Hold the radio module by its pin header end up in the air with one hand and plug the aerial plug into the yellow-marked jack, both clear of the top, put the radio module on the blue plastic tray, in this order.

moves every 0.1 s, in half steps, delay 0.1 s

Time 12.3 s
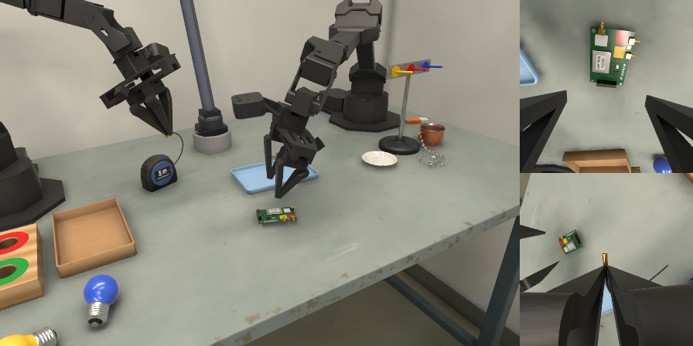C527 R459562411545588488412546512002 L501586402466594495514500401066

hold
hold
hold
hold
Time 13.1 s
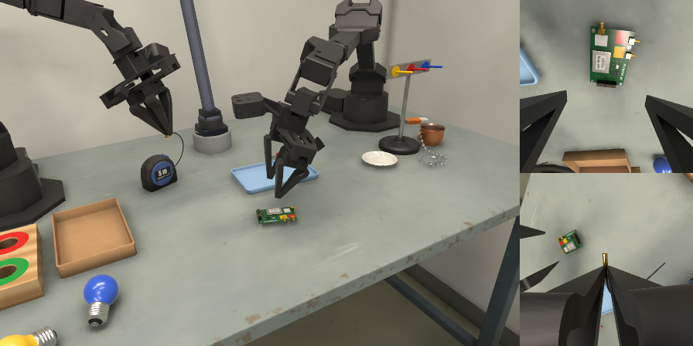C527 R459562411545588488412546512002 L501586402466594495514500401066

hold
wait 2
L489500494494500501500
L482518494494502498500
L475540494494504498500
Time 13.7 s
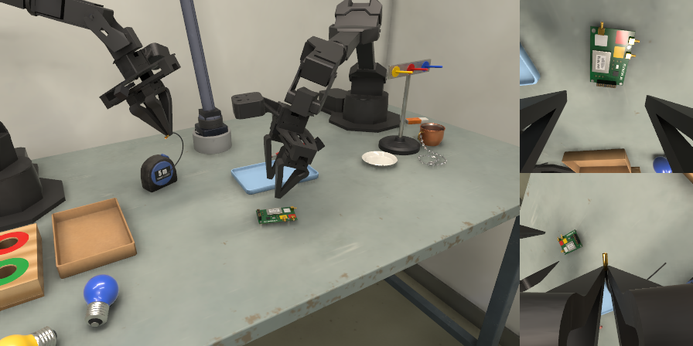C527 R459562411545588488412546512002 L501586401466594495514500401066

L471554499494506498500
L474552498494506498500
L478546499
L486536499497502500500
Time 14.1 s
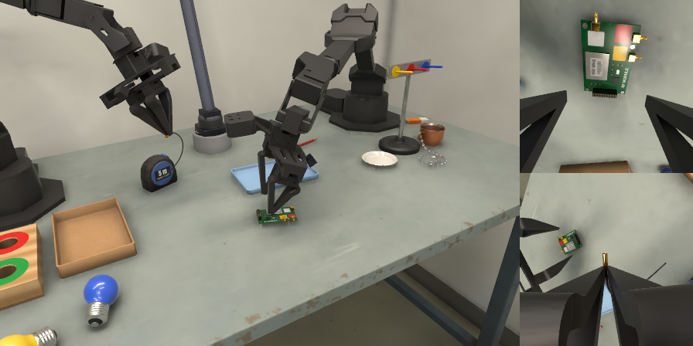C527 R459562411545588488412546512002 L498595401468594493512497401066

L490524497
L492510497
hold
hold
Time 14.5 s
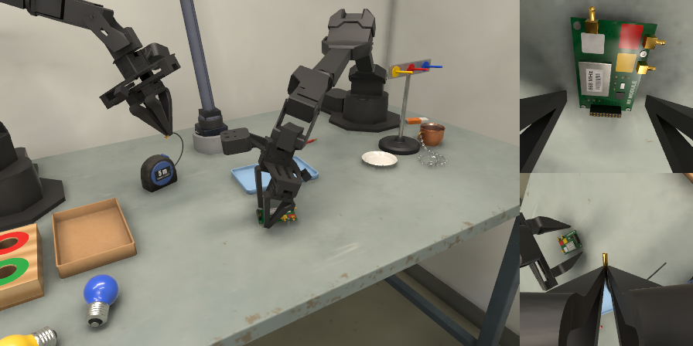C527 R459562411545588488412546512002 L497602401468595494511497401066

L494492498498502503460
L494492498498502503460
L494492498498500503460
L493492500499500502460
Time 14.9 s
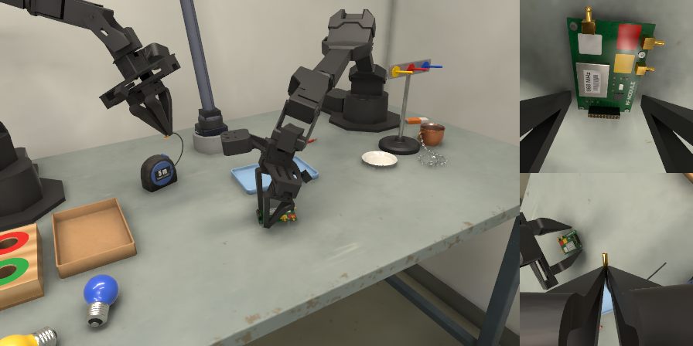C527 R459562411545588488412546512002 L497602401468594493511496401055

L494492501499500502460
L493492502499500502490
L494486501499500502490
L493458500496500502490
L494426498496498502500
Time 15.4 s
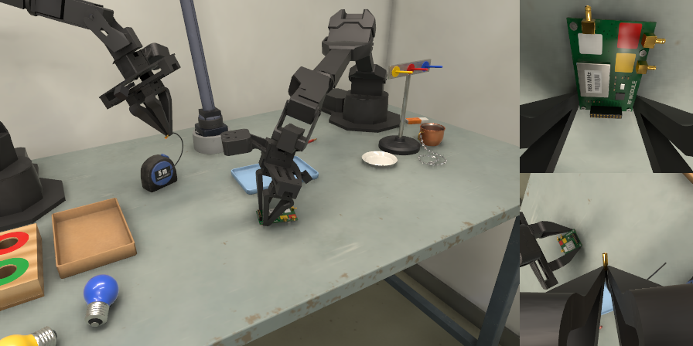C527 R459562411545588488412546512002 L497602401468594493511496401044

L502400497497486500500
L510380493496470499500
L523382492494454498500
L532400497496444495500
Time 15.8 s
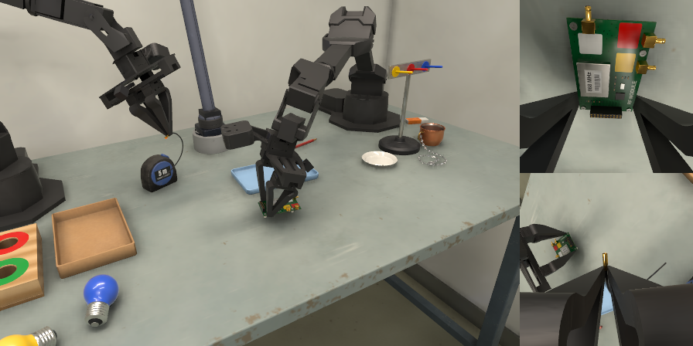C527 R459562411545588488412546512002 L498596402471595494522500402044

L542430504499436492500
L548448506500432493500
L550454507498430493500
L551454508495428494500
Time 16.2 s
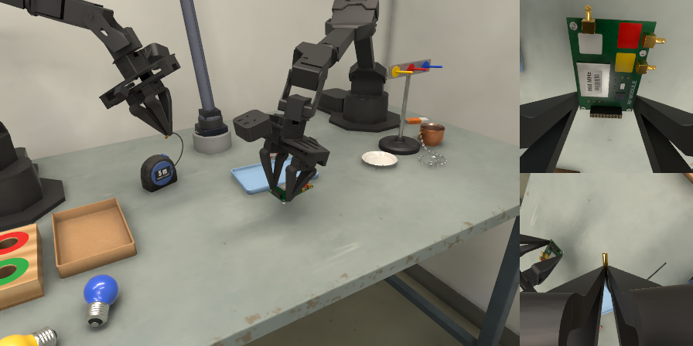C527 R459562411545588488412546512002 L505591403481597489556502417044

L554456508494428495500
L554458508491428496500
L557458507490428497500
L558458506487426498500
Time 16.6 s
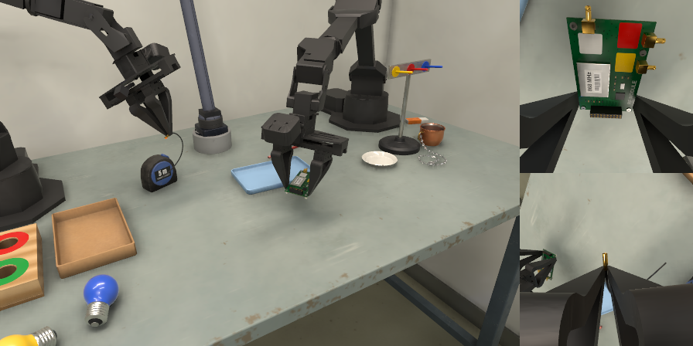C527 R459562411545588488412546512002 L514591406492598484586499449044

L559460504484426498500
L559462504483426500500
L560462507480428500500
L560464507479428502500
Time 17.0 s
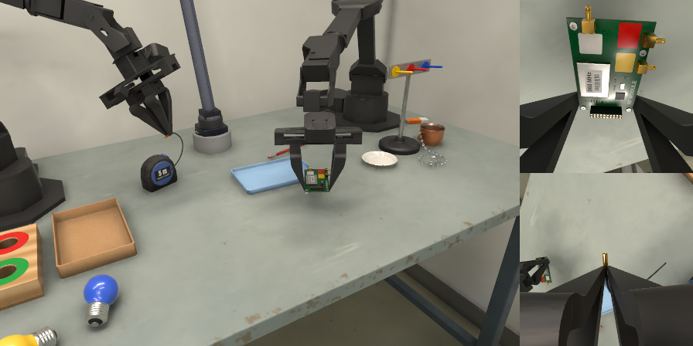C527 R459562411545588488412546512002 L523591408503598479599495491044

L558466506479432502500
L556472505478436503500
L549484504479446502500
L540494503482458501500
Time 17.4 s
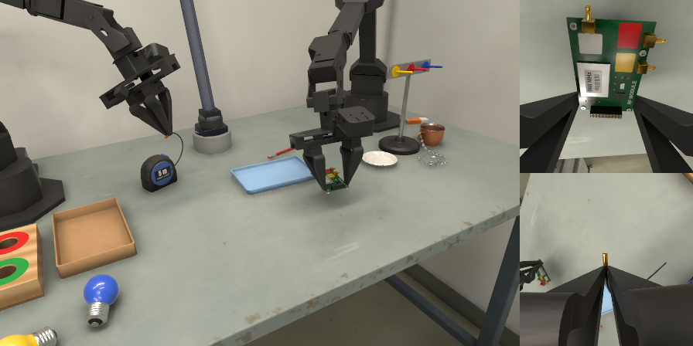C527 R459562411545588488412546512002 L532592410513596475595496531044

L526506499487474500500
L512508497492488501500
L505502496
hold
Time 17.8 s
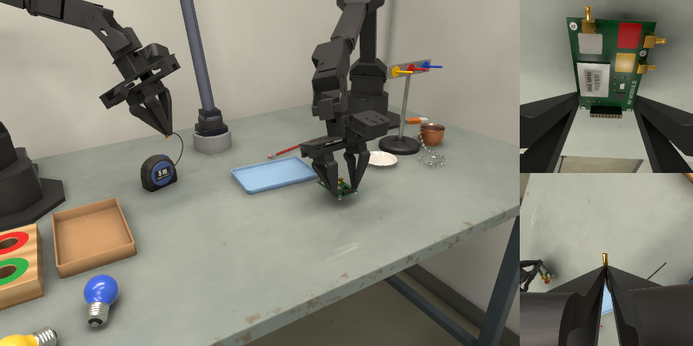C527 R459562411545588488412546512002 L536596411517595473589497546044

hold
hold
L502504491497502500500
L501516488
L502524491497502498500
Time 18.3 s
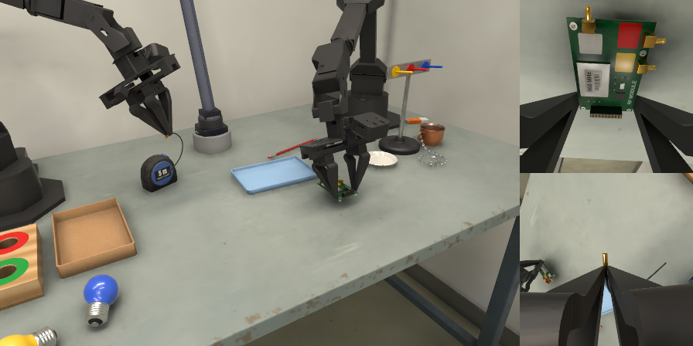C527 R459562411545588488412546512002 L537597411517595472589498545044

L502522494
L502512497
hold
hold
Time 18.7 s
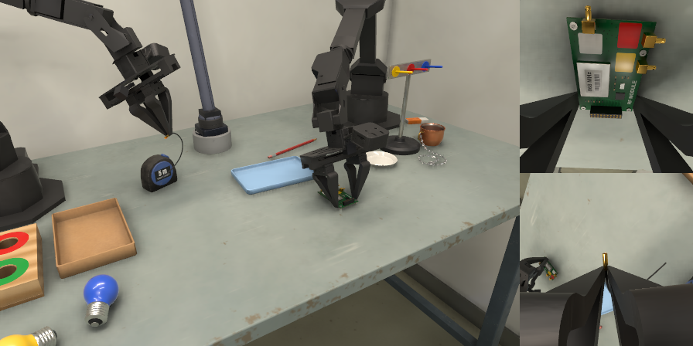C527 R459562411545588488412546512002 L537601410517594472589497545044

L500500500500502500500
hold
hold
L500500500500502500520
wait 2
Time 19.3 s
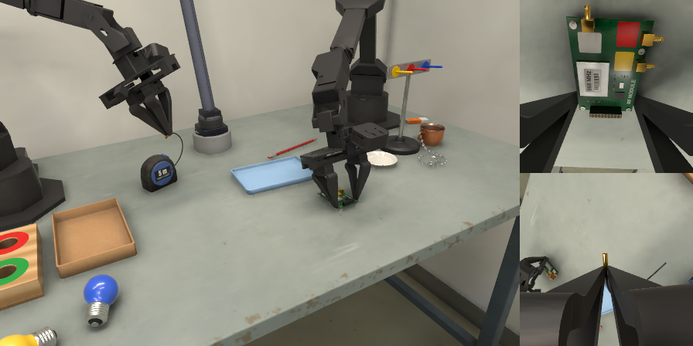C527 R459562411545588488412546512002 L537601410518594471590497544051

hold
L491496498498498503500
L491476496496498505500
L490456493494496505500
L489436492497496508500
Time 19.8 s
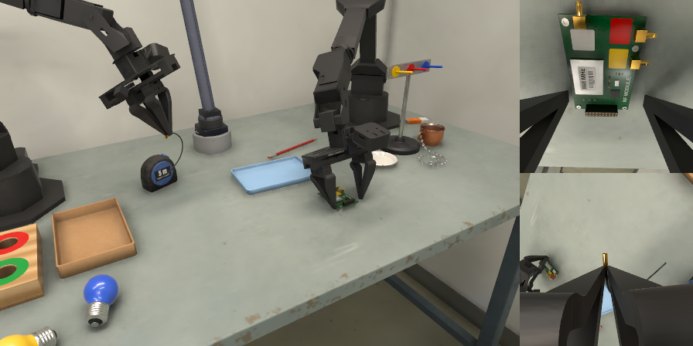C527 R459562411545588488412546512002 L538601410518594472590496544063

L488420486501494508500
L489416482509492512500
L496428482519490514500
L501448486527490518500
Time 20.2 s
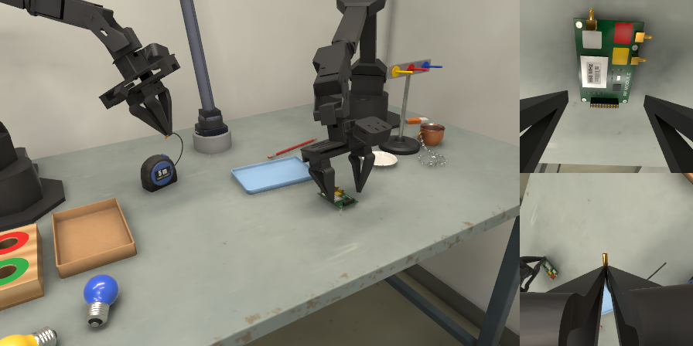C527 R459562411545588488412546512002 L537596411516596477589496546064

L503472490533492519500
L502482491535494523500
L499482492534496525500
L498482493532500527500
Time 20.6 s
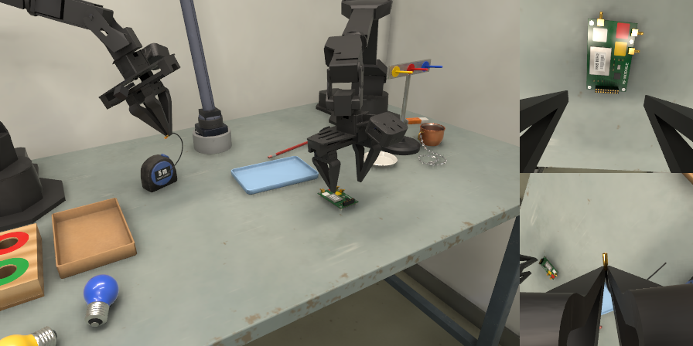C527 R459562411545588488412546512002 L537592410508600496587495549064

L498482493531502528500
L498482493529506529500
L498484493525506526500
L498484493517504520500
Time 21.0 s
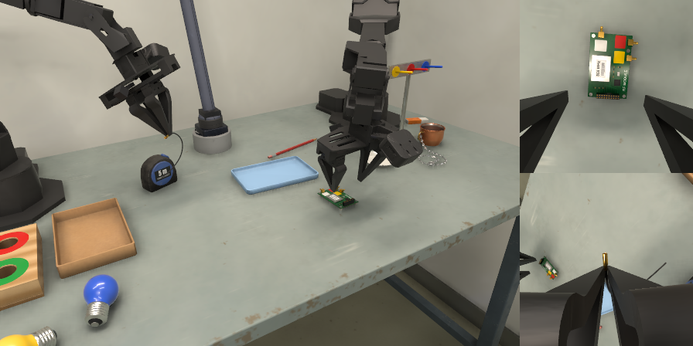C527 R459562411545588487412546512002 L537591410494599516588498547064

L498484493508502513500
hold
hold
L495504496496498499500
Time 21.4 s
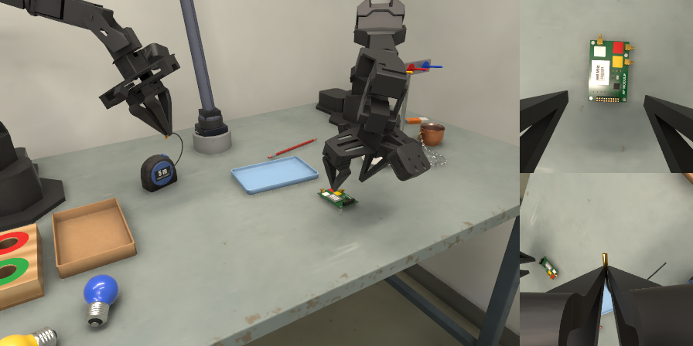C527 R459562411545588487412546512002 L537591410487596525589501546064

L496526499496498495500
L495546504496498492500
L492552507
L492546507
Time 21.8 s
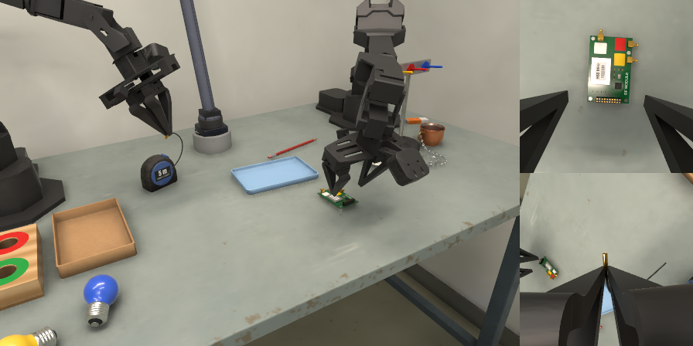C527 R459562411545588487412546512002 L537595410488596524588499547064

L494534505
L497518500
L498506499
hold
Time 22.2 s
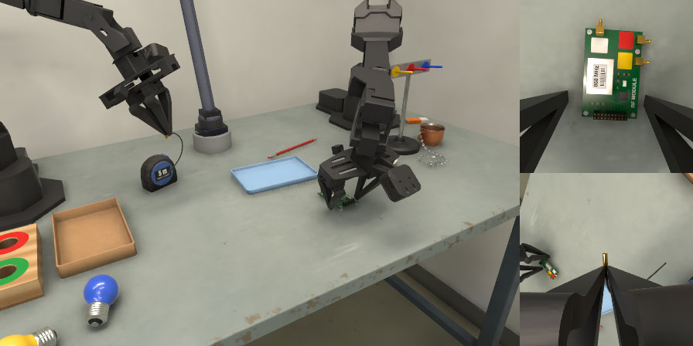C527 R459562411545588487412546512002 L536602411489597524589498546063

hold
L498500499498498499460
L498500499498498499460
L500500500498498499460
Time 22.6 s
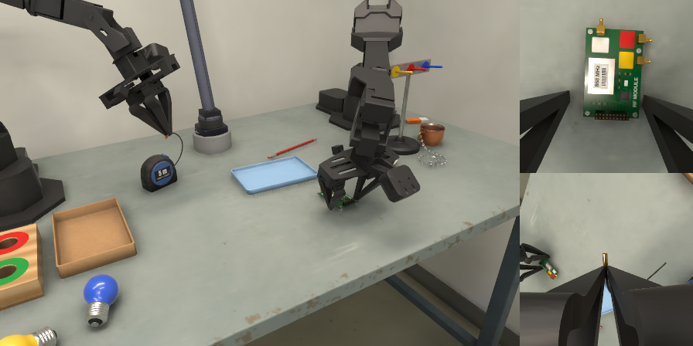C527 R459562411545588487412546512002 L536602410489597523589499546057

L506500502500500497460
L508500503500500497460
L508500503500500497490
L503482502500500497490
L492450501500500500490
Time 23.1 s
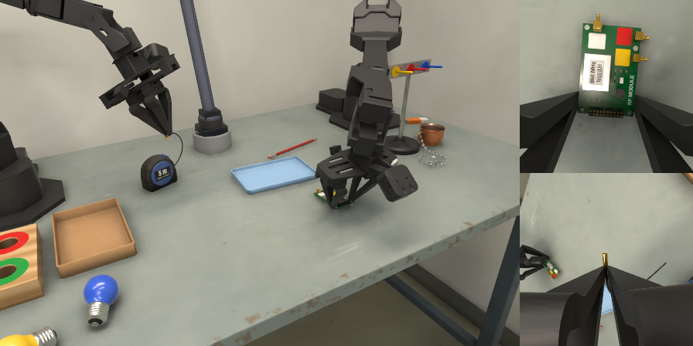C527 R459562411545588487412546512002 L535602410489597522589500546044

L474416498498496503500
L447382491491492508500
L425372487488482513500
L408376489488474519500
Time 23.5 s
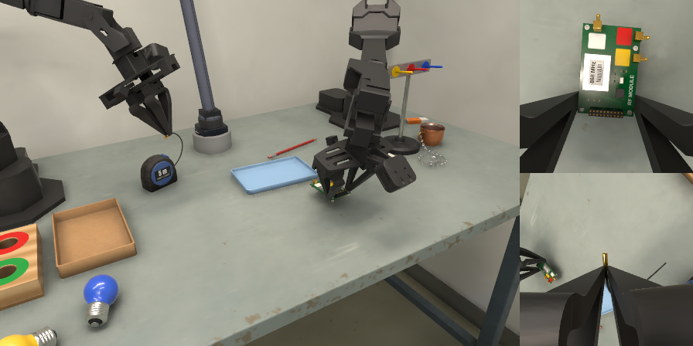C527 R459562411545588487412546512002 L532596411488596525587498550044

L404396491490466520500
L405416494493462522500
L408428494495460524500
L409432492496460525500
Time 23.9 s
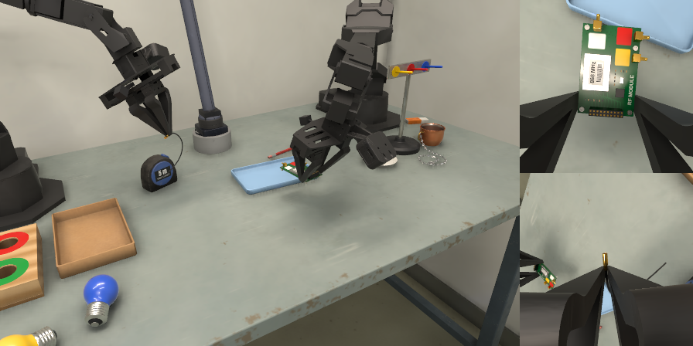C527 R459562411545588487412546512002 L518587412476595522575504566044

L410430490499460524500
L410432493501462526500
L410436493504462525500
L411444496506462525500
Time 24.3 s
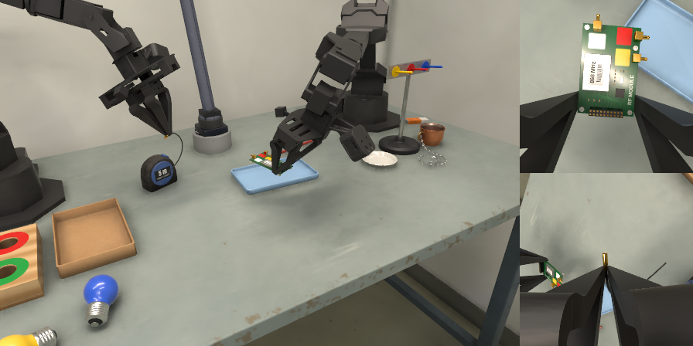C527 R459562411545588487412546512002 L505583411461590519556507582044

L411448496509464524500
L412454497512464524500
L416462495513466522500
L424464495514470521500
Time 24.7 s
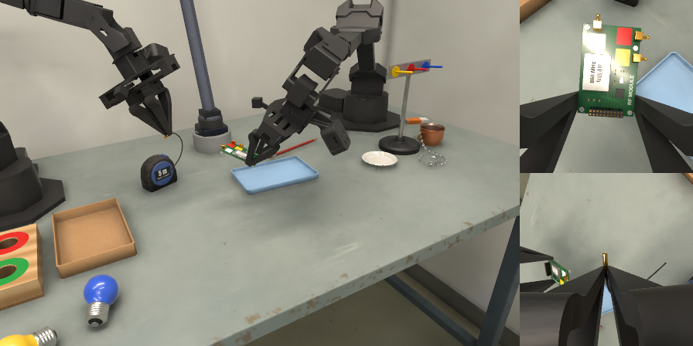C527 R459562411545588487412546512002 L492578412448584516536505593044

L441466496510478517500
L461470496
L479474494498494509500
hold
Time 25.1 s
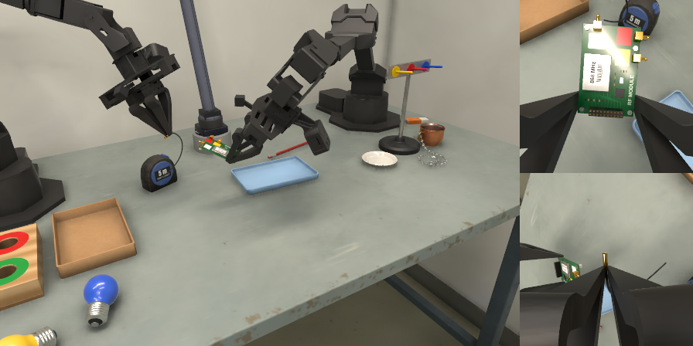C527 R459562411545588487412546512002 L484576412441579515524499597044

L494478495
hold
hold
R521476518502500494500
R540470537504500495500
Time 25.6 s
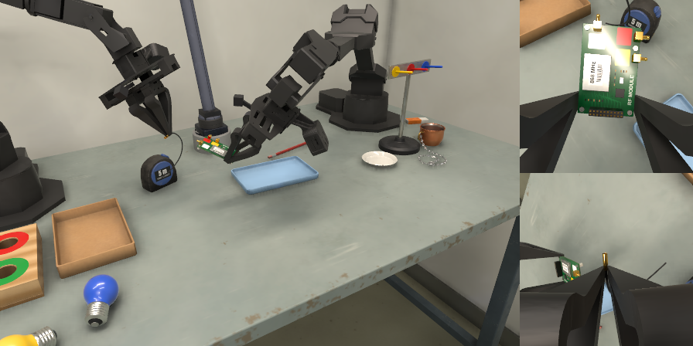C527 R459562411545588488412546512002 L483576411440579515524500597044

R561470558505502496500
R573478569504502498500
R574488565504504498500
R568498553502504497500
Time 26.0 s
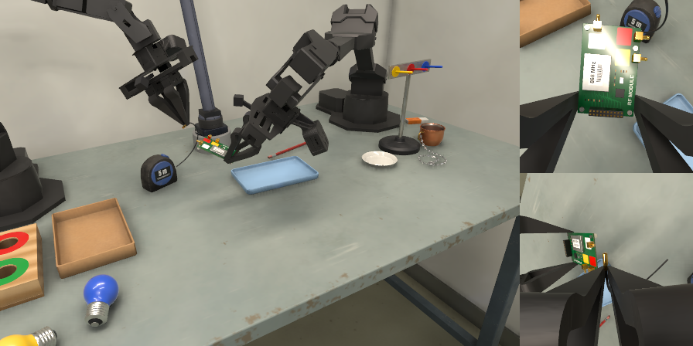C527 R467560420545589489412546515002 L483576411440579515524500597044

R554508528
R540514507
R528506496502500494500
R519496494
